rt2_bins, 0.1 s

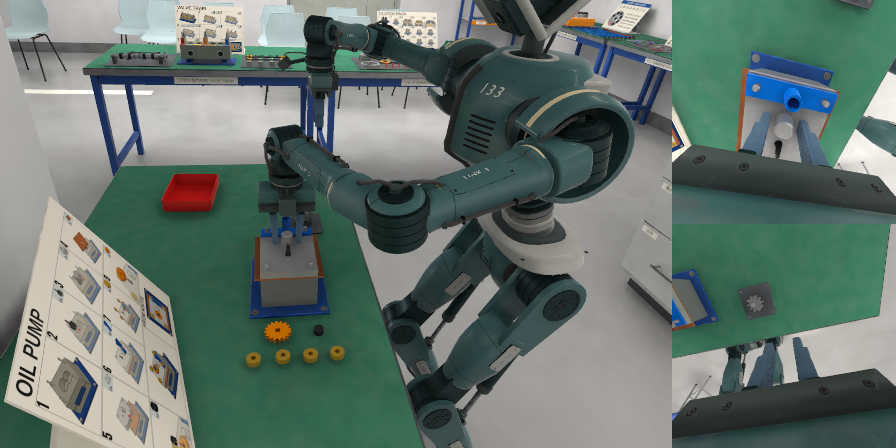R 392 -277 260, 0 0 -100, 0 -100 0, 26. L 489 30 113, 1 -1 -100, -100 1 -1, 38. Base. Camera 526 830 638, -15 -84 -52, -99 14 4

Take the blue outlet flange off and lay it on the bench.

0 128 128 128 128 128 128 196 128 128 128 128 128 128 255 128 128 128
